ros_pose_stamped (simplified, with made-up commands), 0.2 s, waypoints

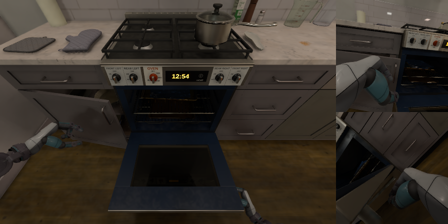R 433 -375 254, 40 90 -15, 91 -40 0, 0, tips 21 51 153, 25 68 155, 9 55 86. L 576 417 685, 30 -61 -73, -95 -19 -23, 23, tips 21 -28 153, 22 -88 155, 9 -54 93. Base. Head 0 49. Camera 259 0 1216, 66 0 -75, 0 -100 0
right_pose: {position: {x: 0.4325, y: -0.3751, z: 0.2538}, orientation: {x: -0.637, y: -0.414, z: -0.545, w: 0.356}}
right_gripper: {position: 0.0000}
right_thumb: {thumb_x: 0.0212, thumb_y: 0.0512, thumb_z: 0.1528}
right_index: {index_x: 0.0248, index_y: 0.0682, index_z: 0.1549}
right_middle: {middle_x: 0.0086, middle_y: 0.0549, middle_z: 0.0857}
left_pose: {position: {x: 0.5763, y: 0.4172, z: 0.6851}, orientation: {x: 0.693, y: -0.621, z: 0.339, w: 0.138}}
left_gripper: {position: 0.0231}
left_thumb: {thumb_x: 0.0213, thumb_y: -0.0277, thumb_z: 0.1534}
left_index: {index_x: 0.0223, index_y: -0.0884, index_z: 0.1549}
left_middle: {middle_x: 0.0089, middle_y: -0.0540, middle_z: 0.0927}
base: {forward: 0.0000, left: 0.0000, turn_left: 0.000}
head: {pan: 0.000, tilt: 0.849}

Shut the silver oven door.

right_pose: {position: {x: 0.4339, y: -0.3753, z: 0.2720}, orientation: {x: -0.635, y: -0.412, z: -0.553, w: 0.347}}
right_thumb: {thumb_x: 0.0219, thumb_y: 0.0536, thumb_z: 0.1520}
right_index: {index_x: 0.0251, index_y: 0.0659, index_z: 0.1543}
right_middle: {middle_x: 0.0086, middle_y: 0.0550, middle_z: 0.0857}
left_gripper: {position: 0.0229}
left_thumb: {thumb_x: 0.0218, thumb_y: -0.0275, thumb_z: 0.1535}
left_index: {index_x: 0.0222, index_y: -0.0882, index_z: 0.1549}
left_middle: {middle_x: 0.0089, middle_y: -0.0540, middle_z: 0.0928}
base: {forward: 0.0001, left: 0.0000, turn_left: 0.000}
